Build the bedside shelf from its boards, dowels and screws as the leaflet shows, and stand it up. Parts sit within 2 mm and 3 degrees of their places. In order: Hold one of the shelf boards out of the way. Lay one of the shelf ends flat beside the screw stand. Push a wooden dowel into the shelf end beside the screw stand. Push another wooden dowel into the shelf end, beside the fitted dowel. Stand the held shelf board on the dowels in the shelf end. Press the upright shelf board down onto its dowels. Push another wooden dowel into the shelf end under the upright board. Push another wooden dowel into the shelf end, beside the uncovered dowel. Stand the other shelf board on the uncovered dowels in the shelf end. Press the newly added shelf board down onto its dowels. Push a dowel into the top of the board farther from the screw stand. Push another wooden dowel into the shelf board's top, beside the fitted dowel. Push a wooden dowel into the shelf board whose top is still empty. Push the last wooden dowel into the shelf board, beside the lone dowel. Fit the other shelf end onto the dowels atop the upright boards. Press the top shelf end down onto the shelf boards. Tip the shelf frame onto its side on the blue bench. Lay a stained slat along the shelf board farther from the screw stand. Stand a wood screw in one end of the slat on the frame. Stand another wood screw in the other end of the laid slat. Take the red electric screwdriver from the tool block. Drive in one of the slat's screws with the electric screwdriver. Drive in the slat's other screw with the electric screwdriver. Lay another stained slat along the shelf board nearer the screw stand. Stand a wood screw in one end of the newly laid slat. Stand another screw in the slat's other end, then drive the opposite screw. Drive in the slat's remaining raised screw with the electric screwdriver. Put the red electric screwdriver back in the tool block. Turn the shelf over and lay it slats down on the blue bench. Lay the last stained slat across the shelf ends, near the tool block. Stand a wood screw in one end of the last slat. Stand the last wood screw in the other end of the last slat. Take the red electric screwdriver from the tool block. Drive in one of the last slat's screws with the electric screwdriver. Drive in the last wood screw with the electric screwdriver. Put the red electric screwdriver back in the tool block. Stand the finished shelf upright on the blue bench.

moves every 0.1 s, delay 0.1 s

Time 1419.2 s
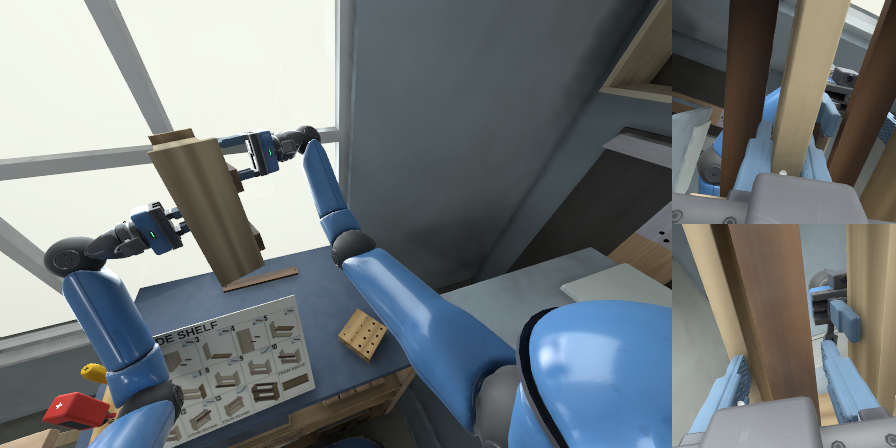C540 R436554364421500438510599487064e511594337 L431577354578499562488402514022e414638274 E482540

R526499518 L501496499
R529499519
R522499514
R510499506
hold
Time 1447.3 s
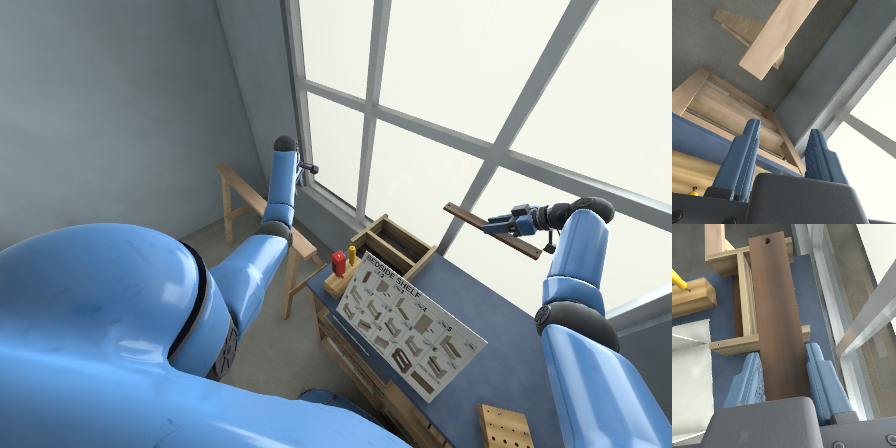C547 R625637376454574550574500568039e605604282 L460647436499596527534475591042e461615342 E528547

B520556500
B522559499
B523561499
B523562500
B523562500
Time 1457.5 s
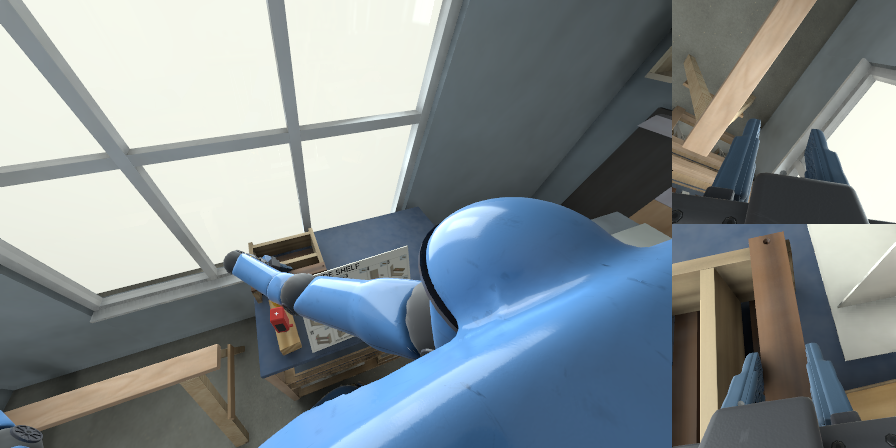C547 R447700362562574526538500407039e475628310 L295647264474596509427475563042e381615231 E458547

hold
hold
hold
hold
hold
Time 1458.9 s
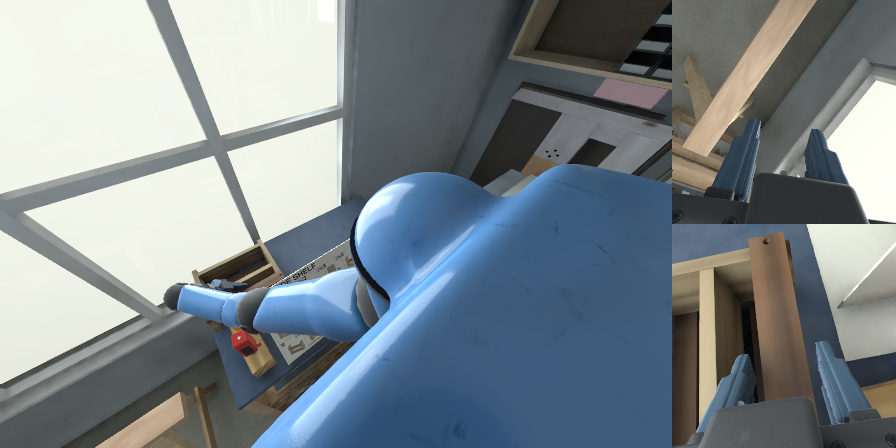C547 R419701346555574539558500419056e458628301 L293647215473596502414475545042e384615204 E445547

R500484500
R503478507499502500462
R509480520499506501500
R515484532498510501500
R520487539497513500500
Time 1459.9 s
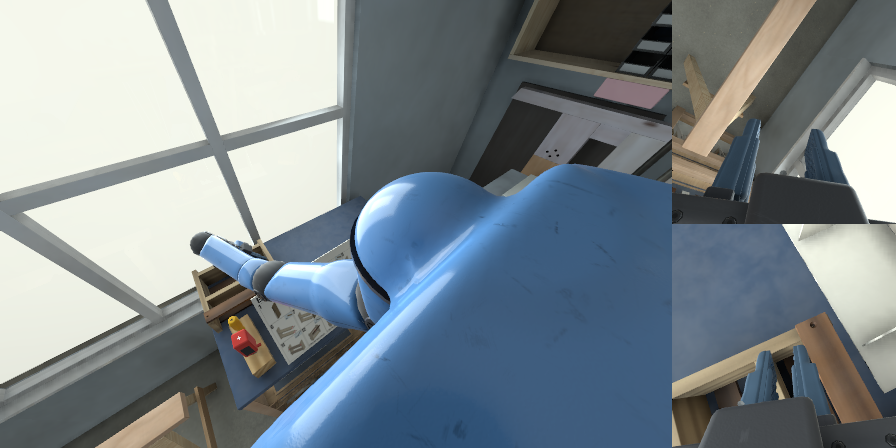C547 R434687373561578517532495405018e464625320 L293647215473596502414475545042e384615203 E445547

R535494537496512504500
R537496535496511504500
R539499533496511504500
R540501531497510506500
R541503528497509507500
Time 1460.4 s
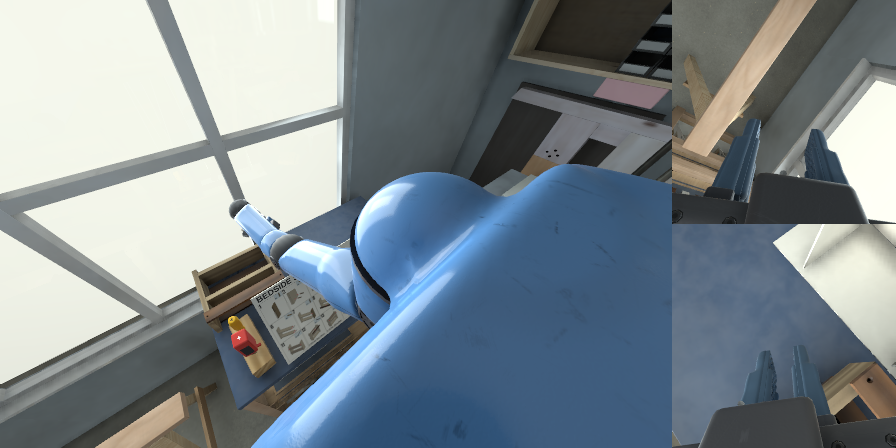C547 R454684394557582496510489401018e472619337 L293647215473596502414475545042e384615204 E445547

R542506525497509507500
R543509523497508508500
R544512520498507509500
R545516518500506510500
R545518515501505510500
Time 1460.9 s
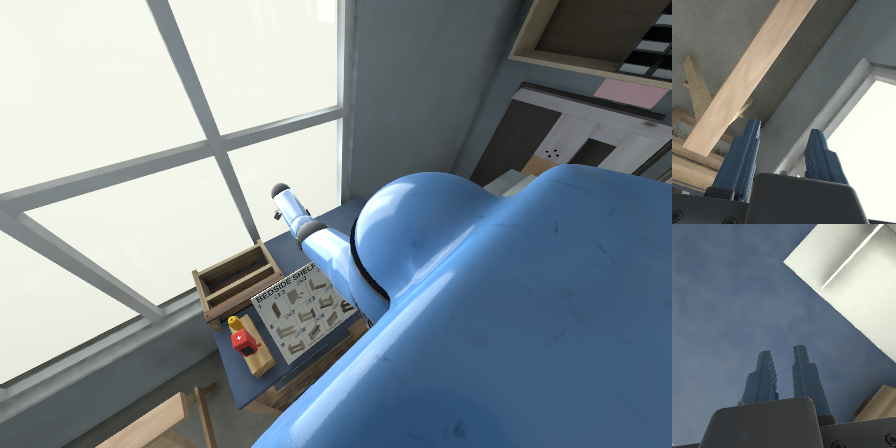C547 R477689407542589483496483401018e488620348 L293647215473596502414475545042e384615204 E445547

R546518512501505510500
R547518509502505510500
R547518506503505509500
R548516503504505509500
R548515501505505508500
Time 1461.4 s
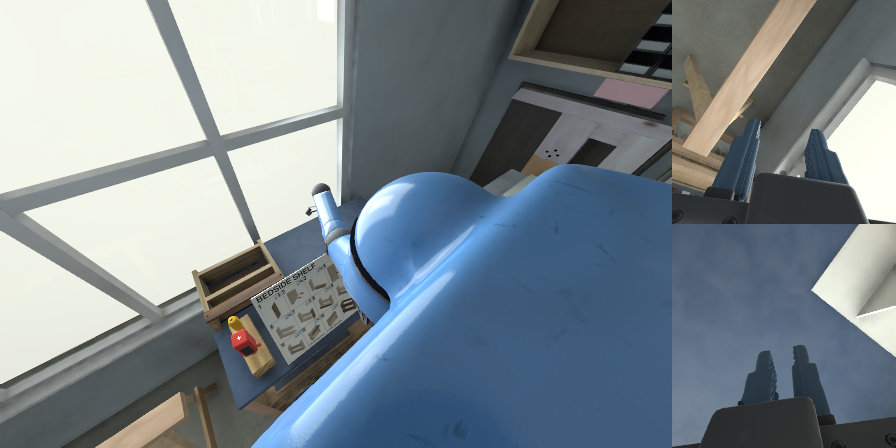C547 R506700414520596483488485402018e511630346 L293647215473596502414475545042e384615204 E445547

R549514498505506507500
R549512495505506506500
R549510492505506505500
R549508490506507505500
R547506488506507504500
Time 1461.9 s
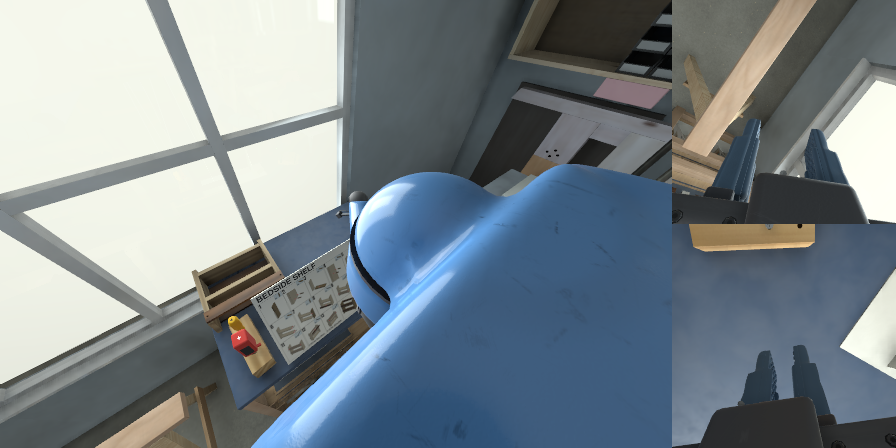C547 R531707412507599490479492403018e524638339 L293647215473596502414475545042e384615204 E445547

R543505486505506503500
R538504486504506502500
R533502487504506501500
R524501491503504501500
R511501496
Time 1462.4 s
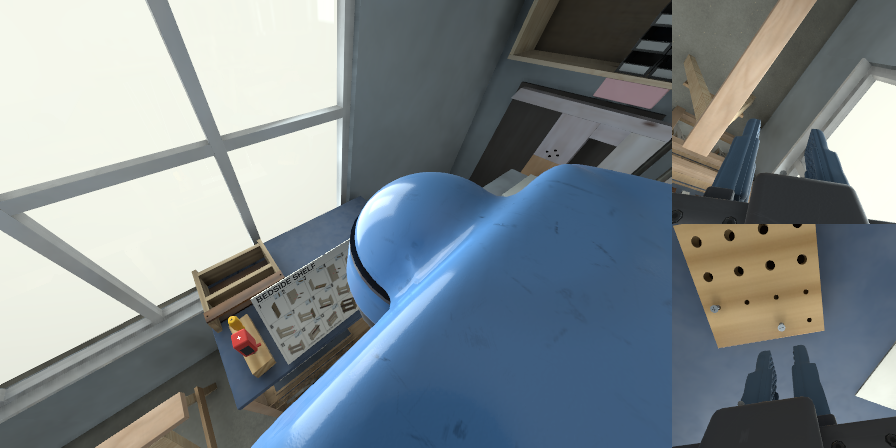C547 R555709404500600500467500406018e534644327 L293647215473596502414475545042e384615204 E445547

hold
hold
hold
hold
R499508500
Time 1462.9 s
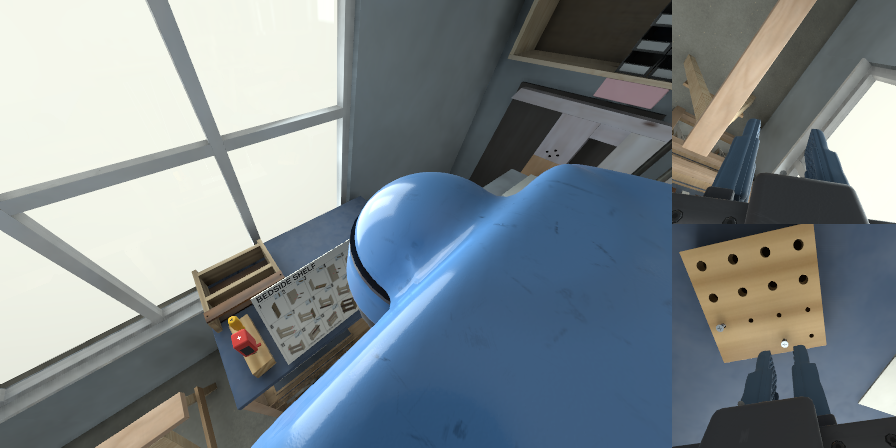C547 R556709404500600500466500406018e535644327 L293647215473596502414475545042e384615203 E445547

R499516500
R499517500500499500500
R499515500
R499513500
R500510500
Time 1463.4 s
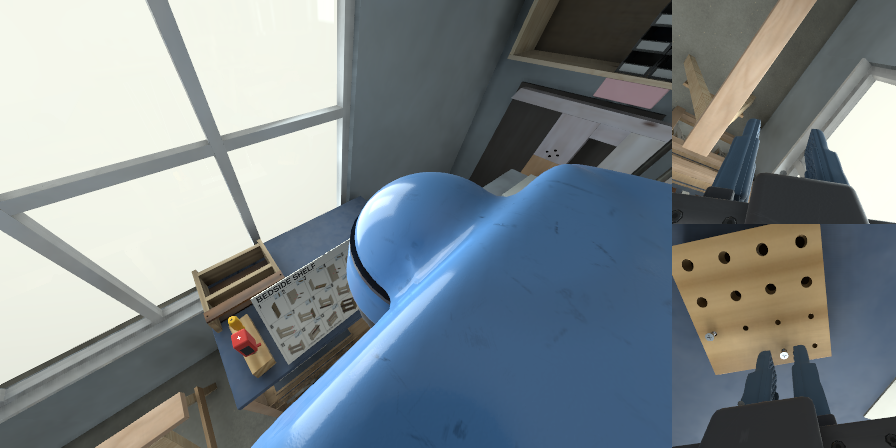C547 R556717404500600500467500406018e534644328 L293647215473596502414475545042e384615204 E445547

R500505500
hold
R500499500
R500499500499500500497
R500500500499500500496
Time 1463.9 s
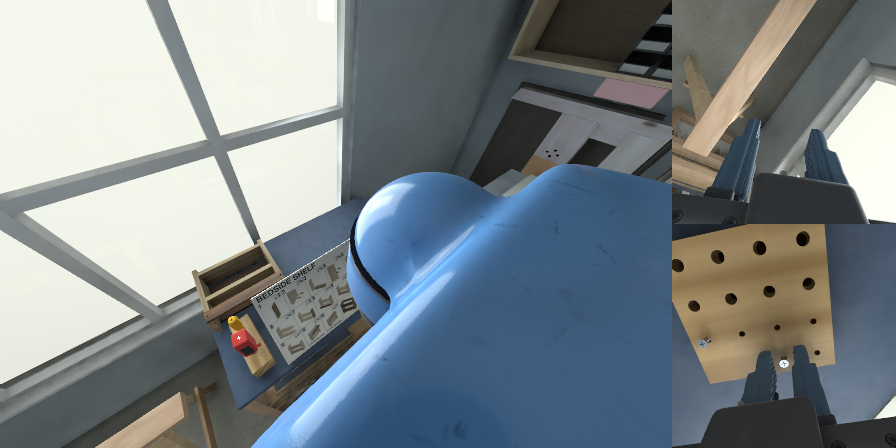C547 R556719404500600500467500406018e535643329 L293647215473596502414475545042e384615204 E445547

R500500500500500500508
R500500499500500500497
hold
hold
R500500500500500500497
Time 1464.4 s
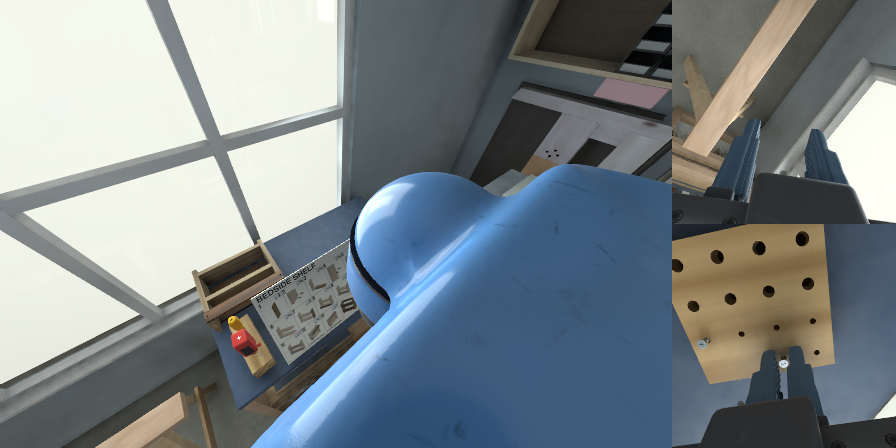C547 R556719404500600499467500406011e535643329 L293647215473596502414475545042e384615204 E445547

hold
R500500500500500500497
hold
R500498500
R500490500
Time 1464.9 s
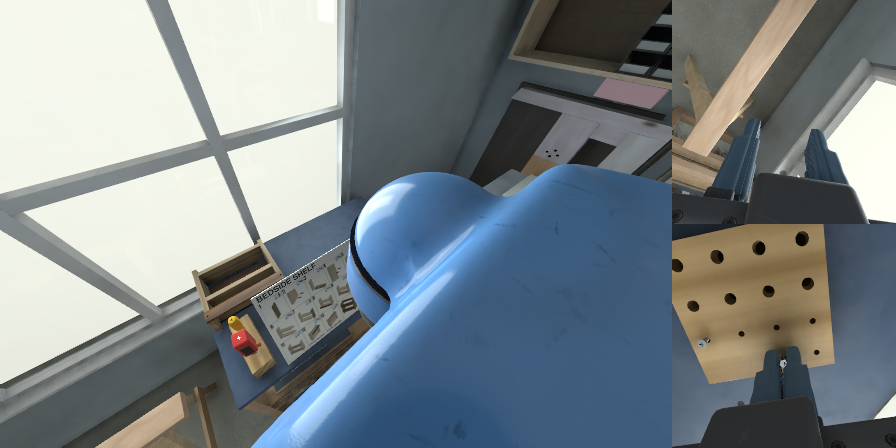C547 R555719404500600499467499406006e535643329 L293647215473596502414475545042e384615204 E445547

R500481500
R500478500
R500479500
R500487500500500500500
hold
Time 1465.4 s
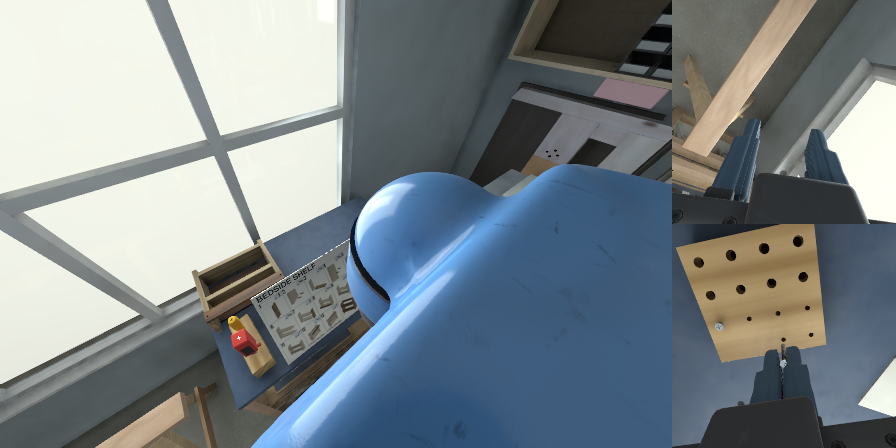C547 R555709404500600500467500406006e534644328 L293647215473596502414475545042e384615204 E445547

hold
R501500500
hold
R496499500500497500500
R489497501499492500500
R483496503498487500500
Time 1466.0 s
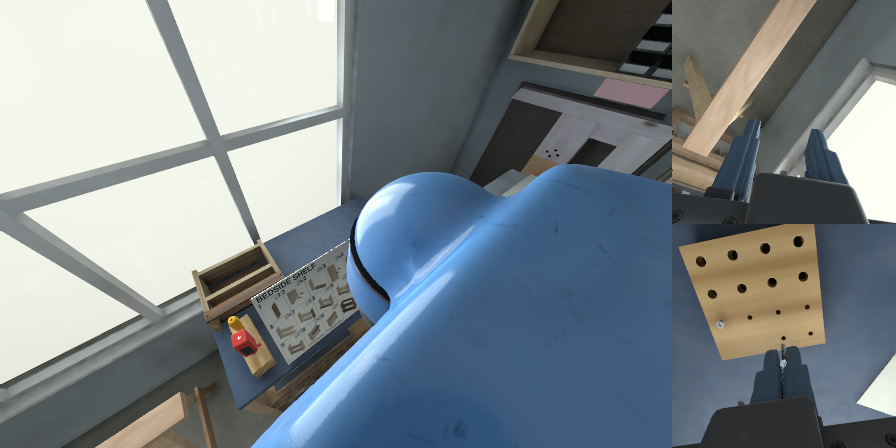C547 R555709404500600500469500405006e534644327 L293647215473596502414475545042e384615204 E445547

R478495505498485501500
R475494506498484501500
R473493507498483501500
R470493507499482501500
R469493507499482501500
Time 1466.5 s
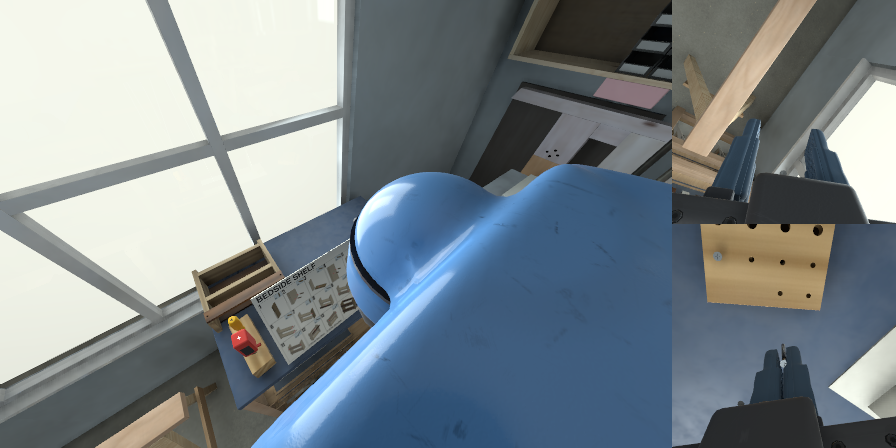C547 R542706407500600496498496400006e530643330 L293647215473596502414475545042e384615204 E445547

R467492507499482501500
R465492507500481501500
R464492506500482501500
R463492506500482501500
R462492505501482501500
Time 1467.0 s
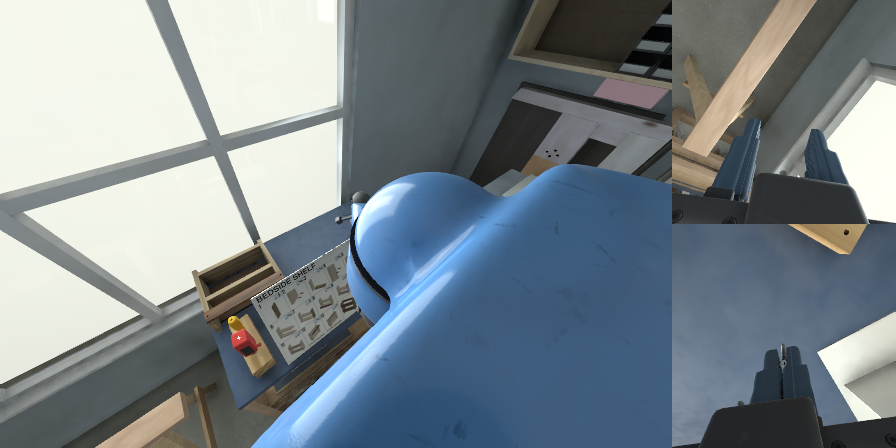C547 R523702411500600495533495406006e522641334 L293647215473596502414475545042e384615204 E445547

R461492504501482501500
R460492503501482501500
R459492501501482501500
R459492499500482501500
R458492498500482501500
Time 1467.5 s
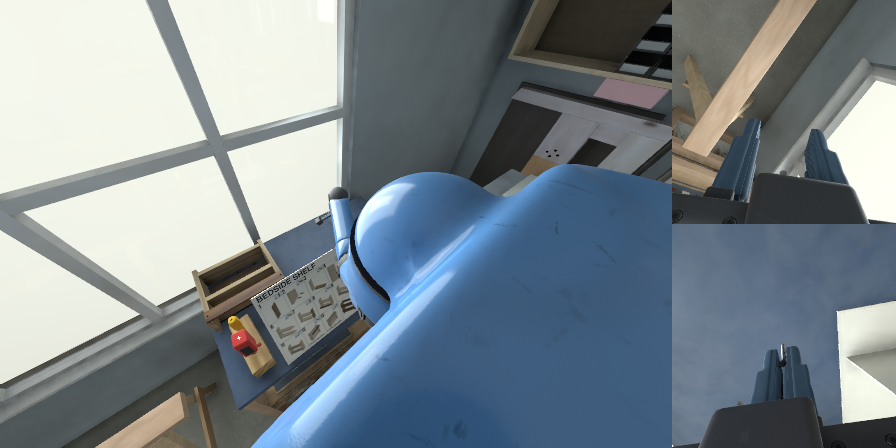C547 R501698413500600497564497423006e513639336 L293647215473596502414475545042e384615204 E445547

R457492497501481501500
R457493495502482501500
R457493493501482501500
R457493492501482501500
R457493490501482501500
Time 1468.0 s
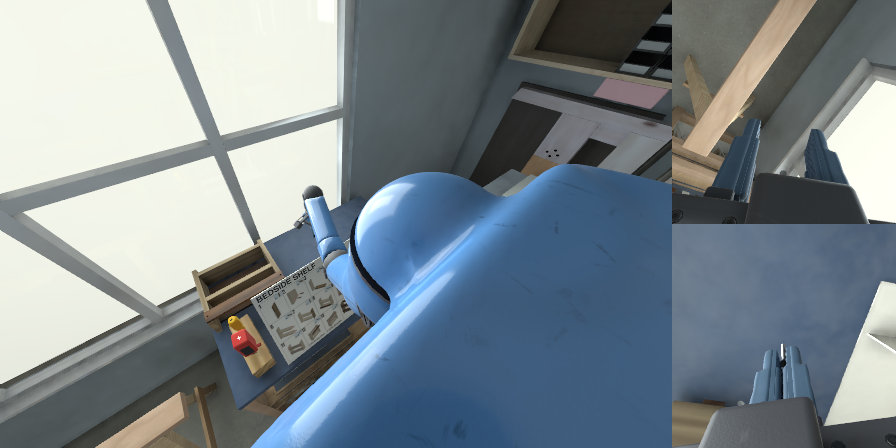C547 R477694410500600498587499450006e503637336 L293647215473596502414475545042e384615204 E445547

R457493488501482501500
R457493486501482501500
R457494484501482501500
R458494482501482501500
R459494480501482501500
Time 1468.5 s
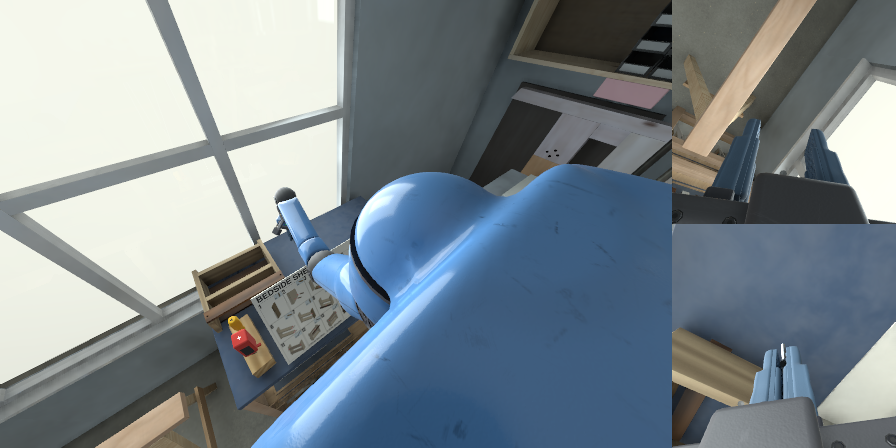C547 R453690403499600500599501483006e492635334 L293647215473596502414475545042e384615204 E445547

R460494478501482501500
R461495476501482501500
R462496475501481501500
R463496473501481501500
R465496471500482501500
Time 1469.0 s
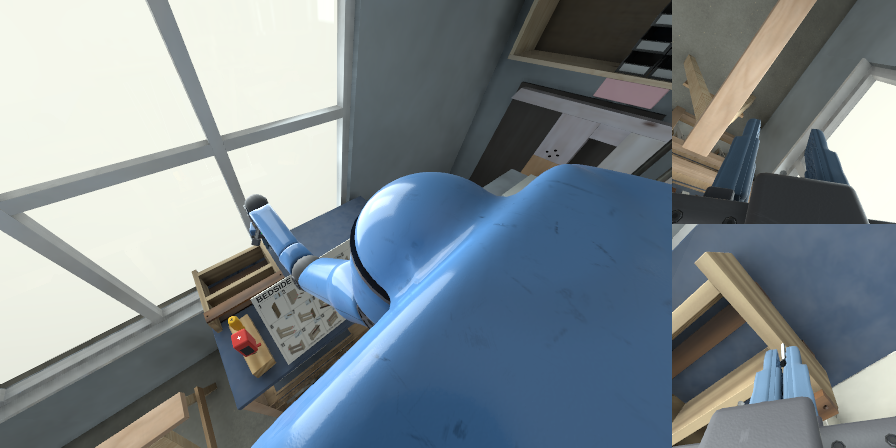C547 R428687389497600502597502523006e481634327 L293647215473596502414475545042e384615204 E445547

R466497470500482501500
R467497469501482500500
R469498467501482500500
R471499465500482500500
R473499465500482500500
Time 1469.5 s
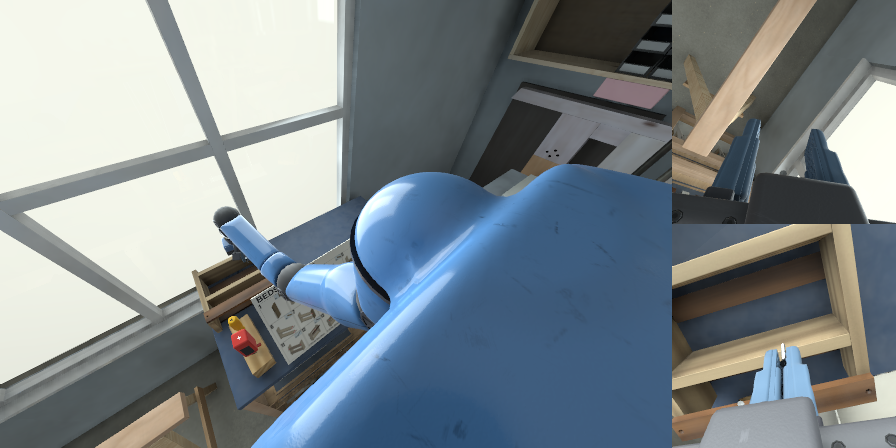C547 R411686374496600502585502552006e475634321 L293647215473596502414475545042e384615204 E445547

R475499464500482500500
R477500463500482500500
R479501463500482500500
R481502462500482499500
R484502462500482499500
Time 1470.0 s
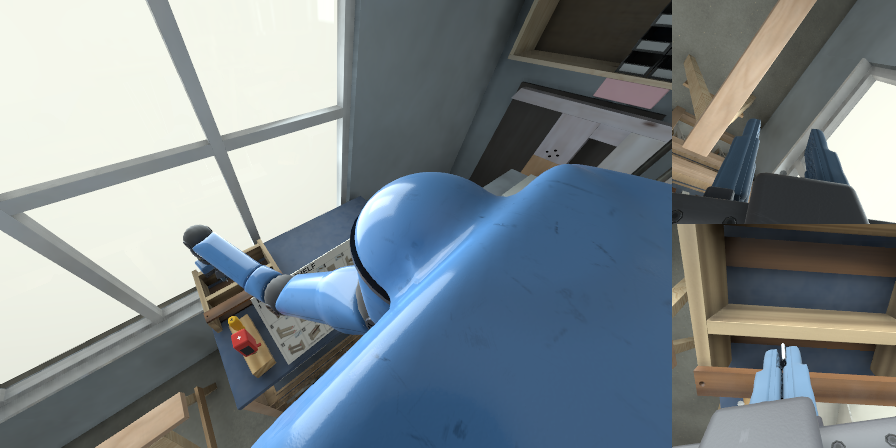C547 R397686353496600501562501579006e469634313 L293647215473596502414475545042e384615204 E445547

R486503462500482499500
R489504464500483499500
R491504466499484499500
R494503470499485499500
R496503474500488499500
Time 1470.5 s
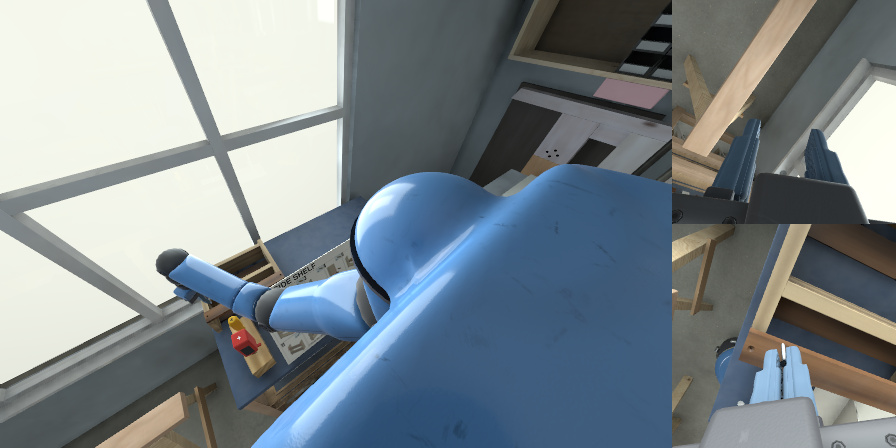C547 R390688333498600500532500595006e465634304 L293647215473596502414475545042e384615204 E445547

R498503482500492499500
R499501493
hold
hold
hold
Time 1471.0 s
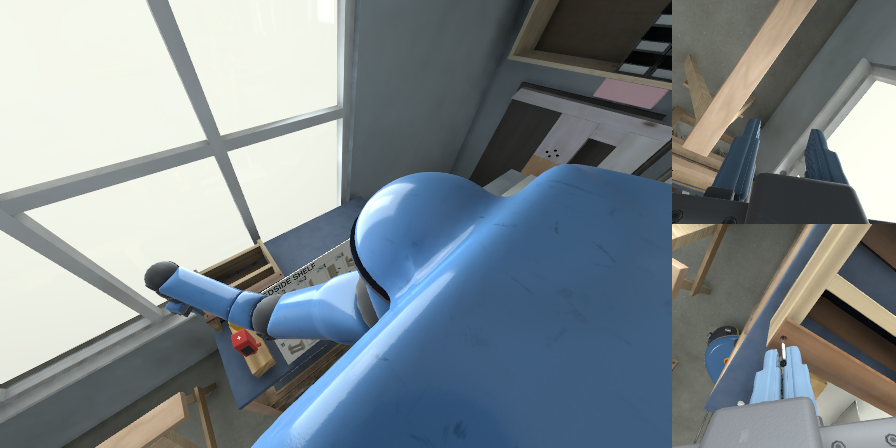C547 R389689325500600500520500598006e465635300 L293647215473596502414475545042e384615204 E445547

hold
R500502499
R499504499
R499505499
R499504499501500499500
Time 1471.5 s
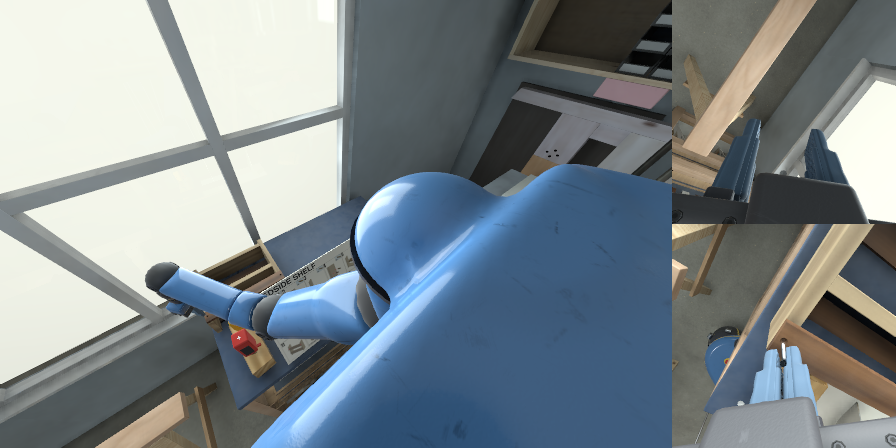C547 R388691325500600500520500598006e465635300 L293647215473596502414475545042e384615204 E445547

R500502500
hold
R501502500
R501504500
R501504500
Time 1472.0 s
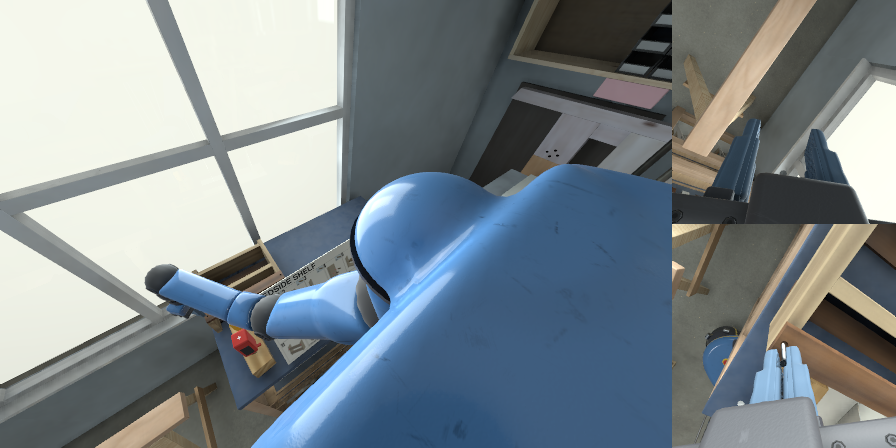C547 R388692325501600501520499598006e464634300 L293647215473596502414475545042e384615204 E445547

R500503500
R500504500
R500504500
hold
R500501501
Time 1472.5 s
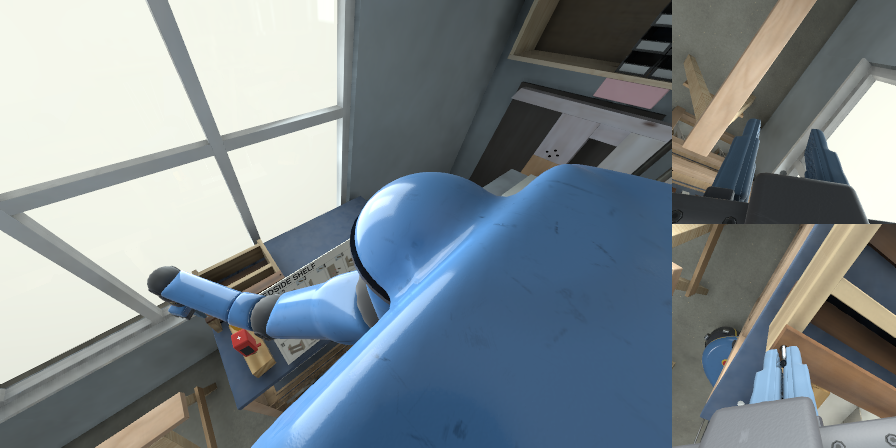C547 R388695325501600501520499598006e464634300 L293647215473596502414475545042e384615204 E445547

R501500501
R501500501
hold
R500500500
R500501499
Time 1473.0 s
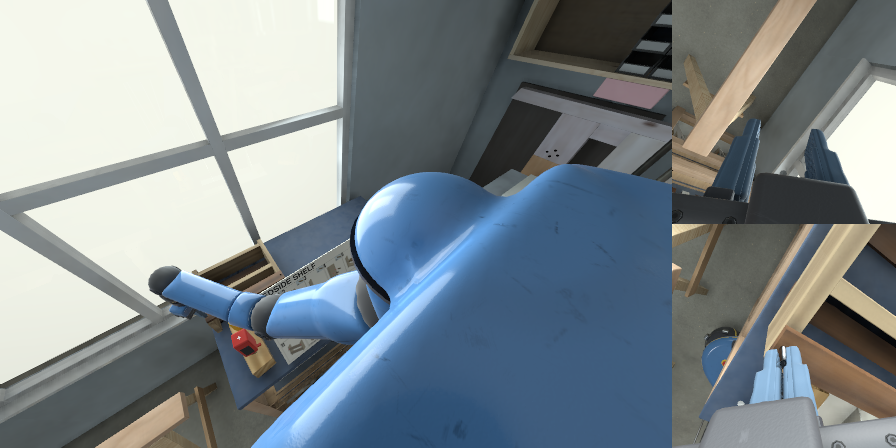C547 R388695325501600501520499598006e464634300 L293647215473596502414475545042e384615204 E445547

R500502499
hold
hold
hold
R500500500500500500512
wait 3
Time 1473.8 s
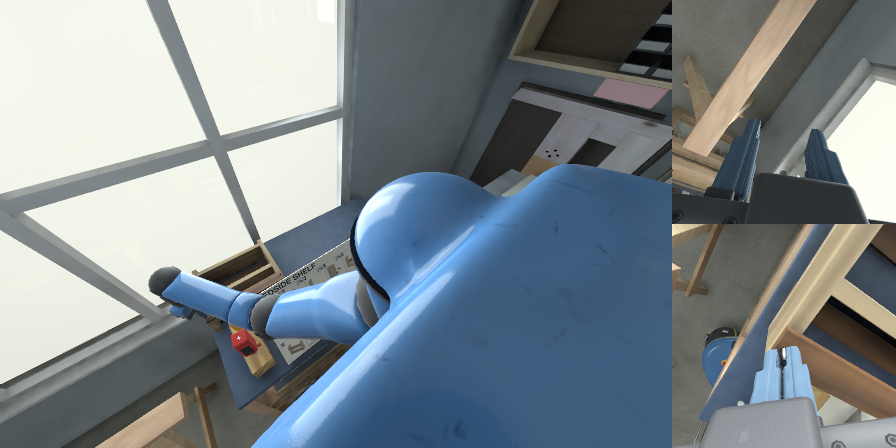C547 R388696325501600501520499598007e464634300 L293647215473596502414475545042e384615204 E445547

hold
hold
R501495500
R501486500
R500485500
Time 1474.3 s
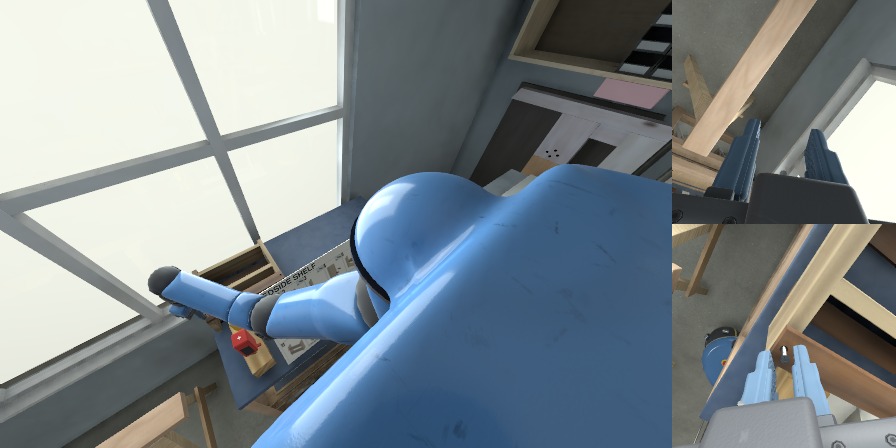C547 R388694325501600501520499598018e464634300 L293647215473596502414475545042e384615204 E445547

hold
hold
R501500500
hold
hold
R506499515500503500500
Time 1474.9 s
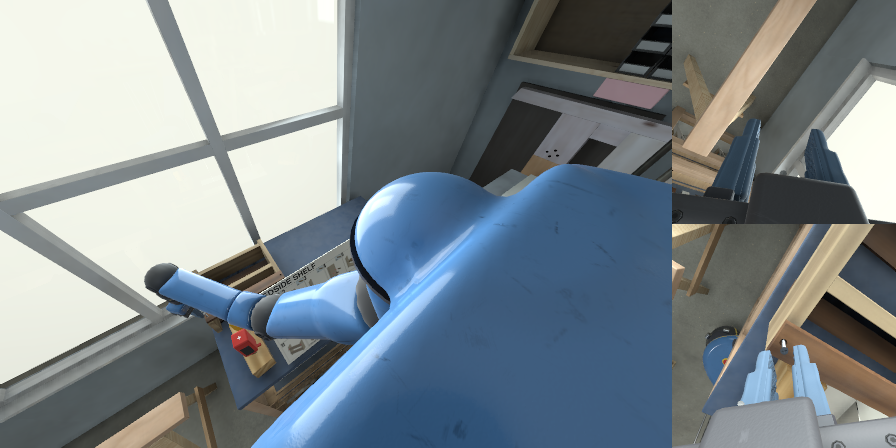C547 R388691325501600501520499598018e464635300 L293647215473596502414475545042e384615204 E445547

R511499530500507500500
R516499539499509500500
R519499543499510499500
R522499545500511499500
R524499544500511499500
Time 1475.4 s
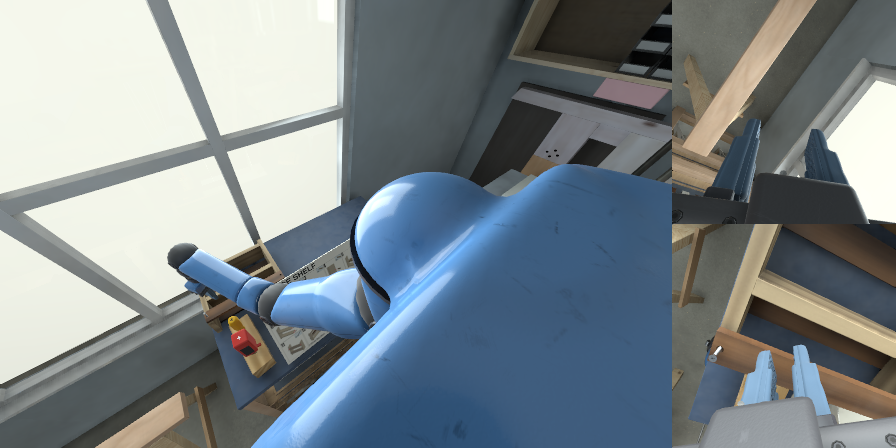C547 R396691344502600500534500594018e466634307 L293647215473596502414475545042e384615204 E445547

R526499543499511499500
R528499543500512499500
R531500542500512499500
R532500541500512499500
R534500540500512500500
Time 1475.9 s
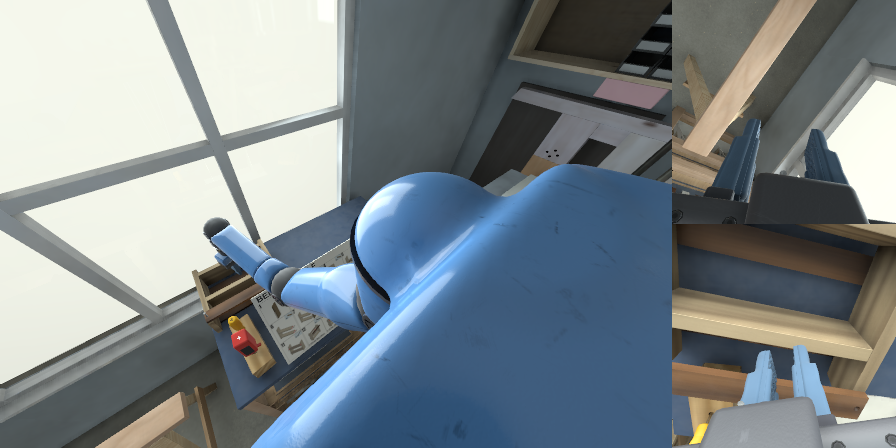C547 R412691368503600498555500584018e472633319 L293647215473596502414475545042e384615204 E445547

R536501539499512500500
R537502536499512499500
R538501535500512499500
R540502533500512500500
R542502531500512500500
